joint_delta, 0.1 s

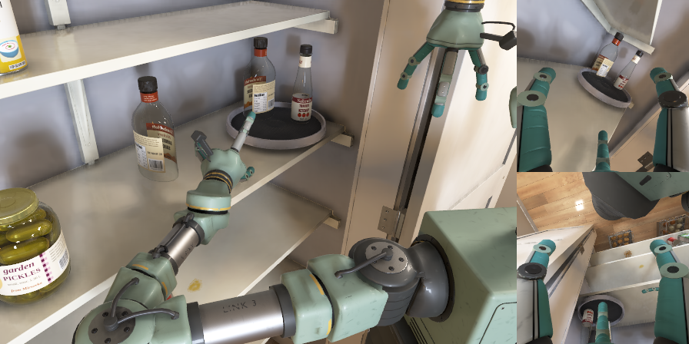R joints 149 5 -93 72 -85 138 113, 312 32 262, 0 0 -100, 0 100 0, 142, tips 0 -82 147, 71 41 147, -71 41 147. L joints 97 106 -92 135 8 -18 -119, 457 412 99, 97 -24 6, -17 -48 86, 142, tips 0 82 147, 71 -41 147, -71 -41 146. Torso joints 470. Camera -354 451 509, 85 -10 -51, -11 -99 2

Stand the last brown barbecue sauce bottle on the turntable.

R500500500499500500499500 L441618558528529528481500t500500500i501500500m500501501
